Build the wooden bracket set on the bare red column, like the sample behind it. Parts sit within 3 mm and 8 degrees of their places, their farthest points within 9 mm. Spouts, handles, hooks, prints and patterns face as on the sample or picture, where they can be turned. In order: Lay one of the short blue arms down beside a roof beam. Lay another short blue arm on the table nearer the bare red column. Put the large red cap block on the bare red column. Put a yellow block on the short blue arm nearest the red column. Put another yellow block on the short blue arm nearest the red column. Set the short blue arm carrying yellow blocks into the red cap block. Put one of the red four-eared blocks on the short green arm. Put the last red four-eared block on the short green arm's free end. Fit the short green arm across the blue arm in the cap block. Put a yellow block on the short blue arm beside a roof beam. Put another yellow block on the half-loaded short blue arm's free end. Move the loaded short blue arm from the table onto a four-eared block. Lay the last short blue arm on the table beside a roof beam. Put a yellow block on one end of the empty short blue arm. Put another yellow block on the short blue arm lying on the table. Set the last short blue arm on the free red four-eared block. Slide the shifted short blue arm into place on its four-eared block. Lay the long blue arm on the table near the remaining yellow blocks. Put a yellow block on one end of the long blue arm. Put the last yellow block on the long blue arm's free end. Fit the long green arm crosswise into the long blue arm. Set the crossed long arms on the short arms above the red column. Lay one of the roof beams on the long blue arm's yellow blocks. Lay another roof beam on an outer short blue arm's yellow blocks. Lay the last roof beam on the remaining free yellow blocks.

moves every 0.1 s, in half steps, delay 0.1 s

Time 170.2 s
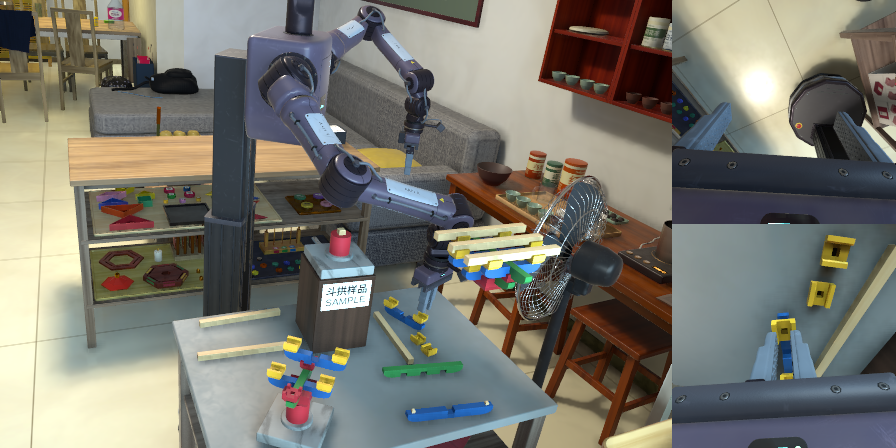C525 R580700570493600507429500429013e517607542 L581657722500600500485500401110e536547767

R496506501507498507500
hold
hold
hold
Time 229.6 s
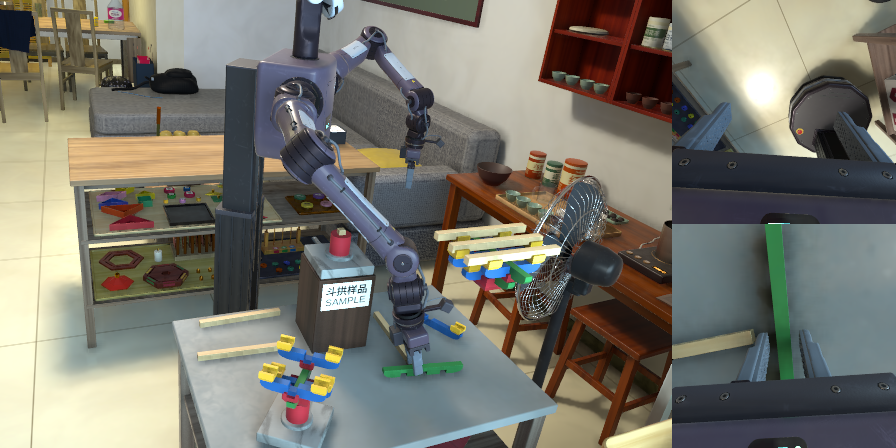C525 R570712525525597506523500403031e497595538 L586674737500600500485500401110e542565782

R499506501
hold
hold
hold
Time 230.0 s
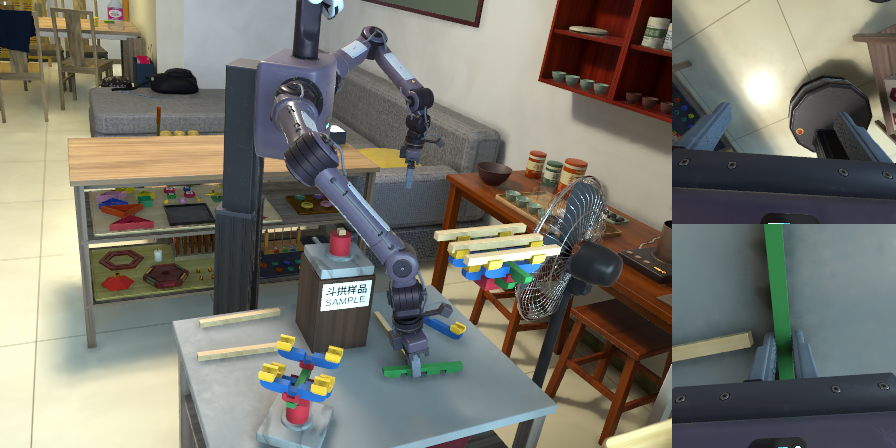C525 R570714525525597506523500403014e499596539 L586674738500600500485500401110e541565782

hold
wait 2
R499484501
R499470501
R497456503
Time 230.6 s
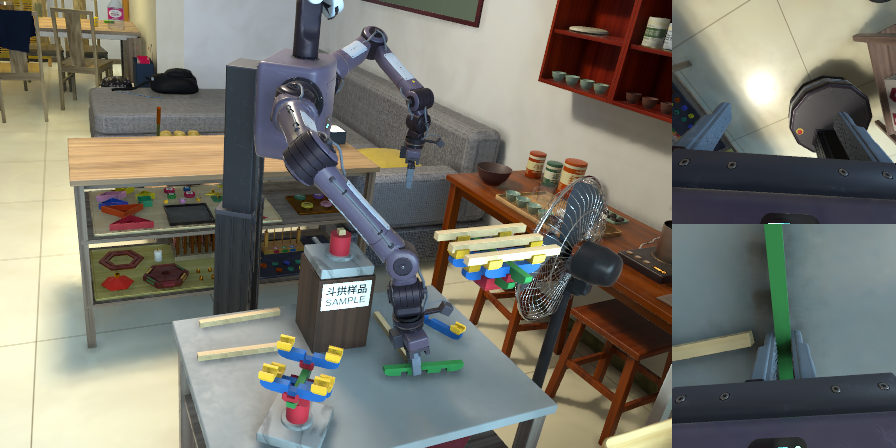C525 R570712525525597506523500403014e498595539 L586674737500600500485500401110e541565782

R497446506
R501442513499492499500
R507444527497482497500
R516448554497478494500
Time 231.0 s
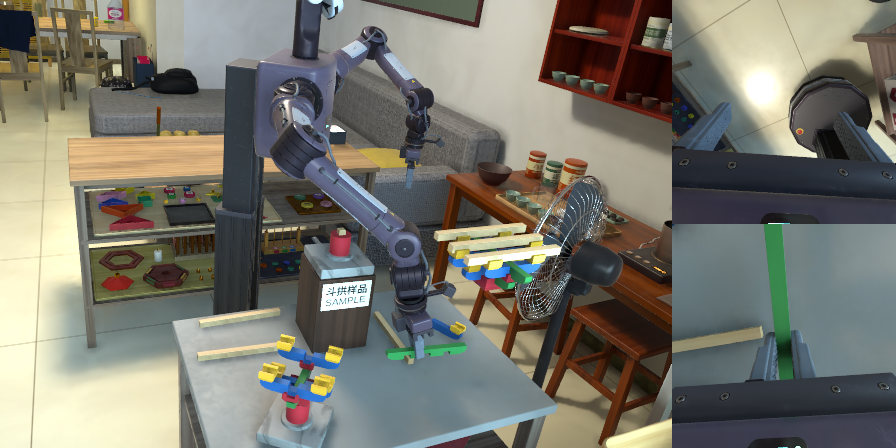C525 R570701527526596506527499404014e492592538 L586674737500600500485500401110e542565782

R526456578499476493500
R532480589500474494500
R533502594501474499500
R537506595501476501500
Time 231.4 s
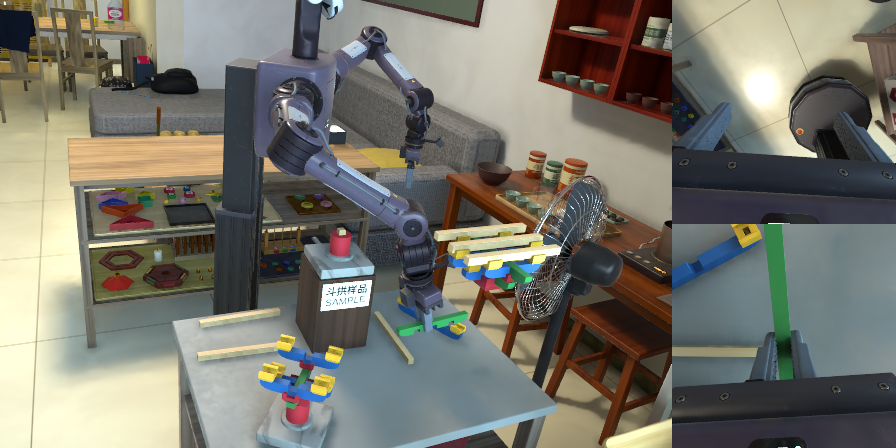C525 R576694544528595510545496411014e490590537 L586674738500600500485500401110e542565782

R537502595501478501500e565496509
R527506596500478503500
R516514594499476504500
R501532575500474506500
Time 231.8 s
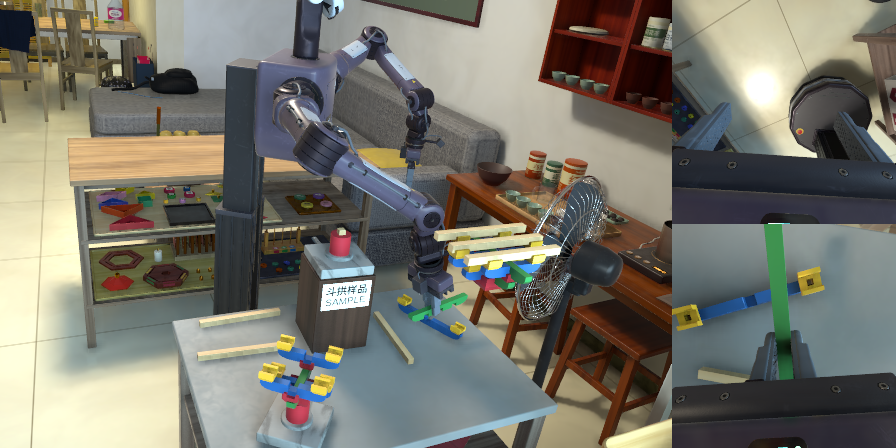C525 R584696565524596515560498420014e503590539 L586674738500600500485500401110e542565782

R492546552501476504500
R493544527501484501500
R496532510500492500500
R497516503500496500500
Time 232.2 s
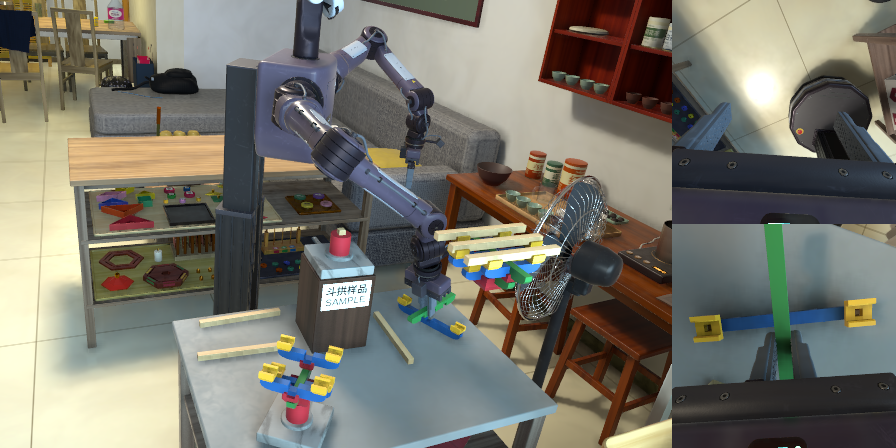C525 R583705575518597519572500430014e512593543 L586674738500600500485500401110e541565782

hold
hold
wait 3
R499498499
hold
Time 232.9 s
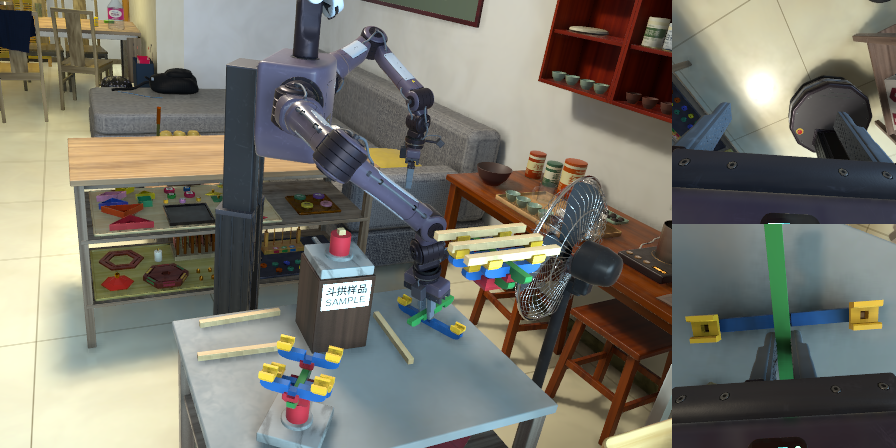C525 R583707575518597519572500431014e513594543 L586674738500600500485500401110e541565782

R497498500
hold
hold
R497504500
R496510499501500499500
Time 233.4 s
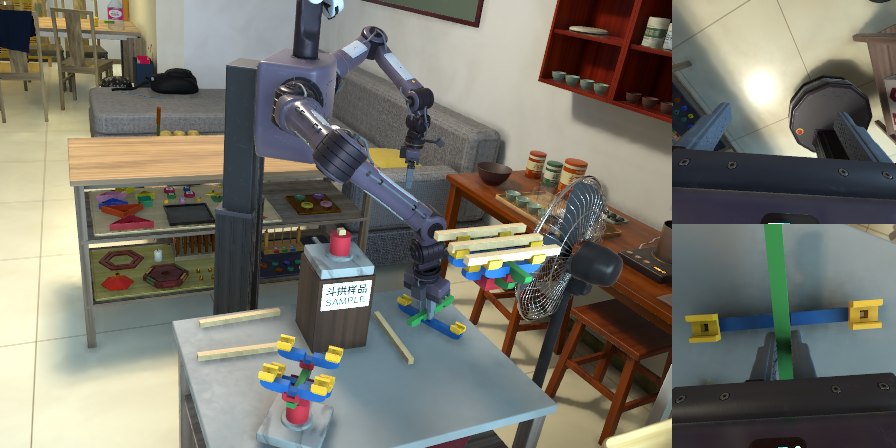C525 R583707575518597519572500431014e513594543 L586674738500600500485500401110e541565782

R497516500
R497518500
R500518500
R497520500
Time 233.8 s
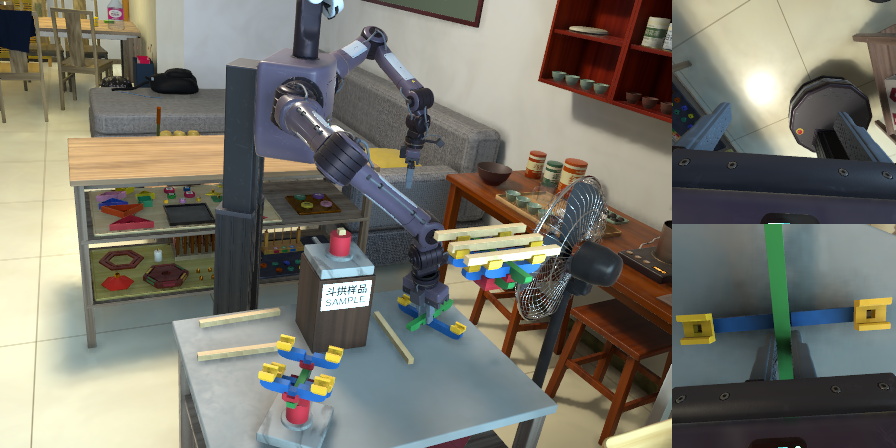C525 R583711575519596519572500431014e514596543 L586674738500600500485500401110e541565782

R496524499
R496528499
R494520500
hold
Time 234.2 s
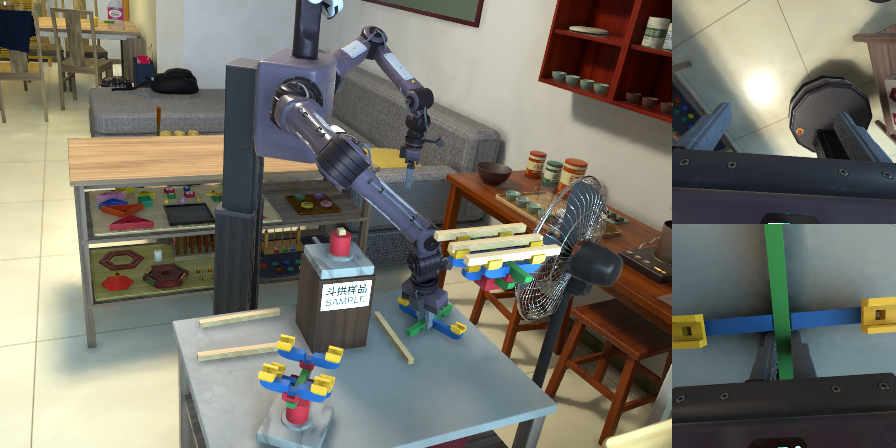C525 R583714575519596519572500431014e515598544 L586674738500600500485500401110e542565782

hold
R496516501
R496522501
hold
hold
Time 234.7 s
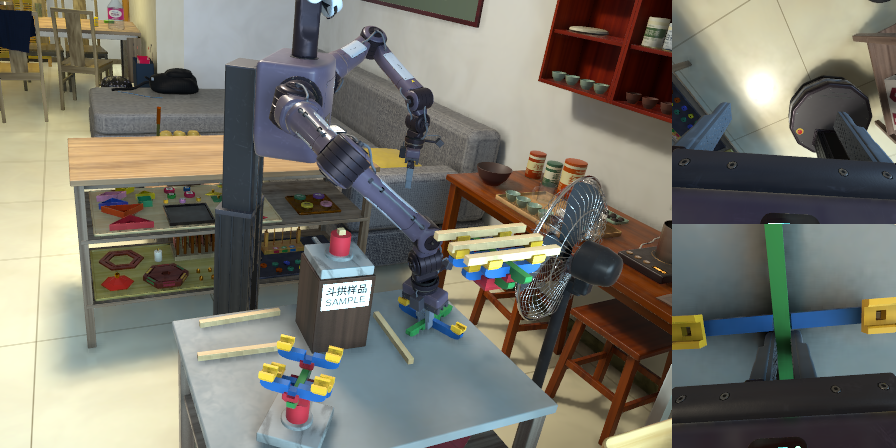C525 R583714575519596519572500431014e516598545 L586674738500600500485500401110e542565782

hold
R494524500
R494522500500500500511
R496512501
R499502501
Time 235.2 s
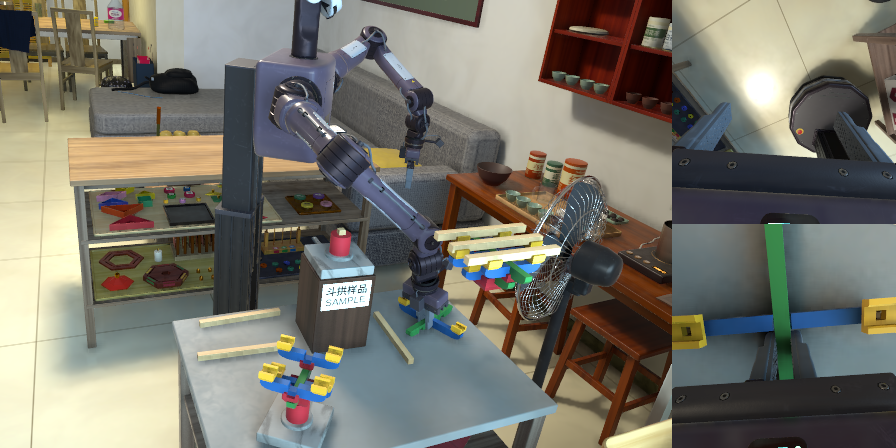C525 R584714575519596519572500431014e516598545 L586674738500600500485500401110e542565782

R499500501
hold
hold
hold
